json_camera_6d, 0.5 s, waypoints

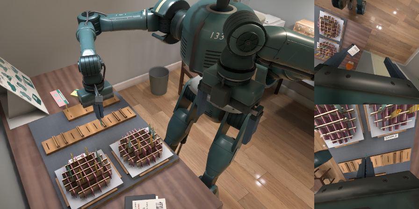R -209 38 924, 0 77 64, -83 36 -43, 2. L 144 41 559, 0 77 64, 69 47 -56, 110. Base. Camera 771, 0 -77 -64
{"right": {"position": [-0.209, 0.038, 0.924], "rotation": [0.563, 0.533, -0.631, -0.827, 0.359, -0.434], "gripper": 0.002}, "left": {"position": [0.144, 0.041, 0.559], "rotation": [0.725, -0.437, 0.532, 0.688, 0.466, -0.556], "gripper": 0.110}, "base": [0.000, 0.000, 0.000]}

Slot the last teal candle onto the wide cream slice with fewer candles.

{"right": {"position": [-0.118, 0.079, 0.867], "rotation": [0.563, 0.531, -0.633, -0.826, 0.359, -0.434], "gripper": 0.000}, "left": {"position": [0.144, 0.041, 0.559], "rotation": [0.725, -0.437, 0.531, 0.688, 0.466, -0.556], "gripper": 0.110}, "base": [0.000, 0.000, 0.000]}
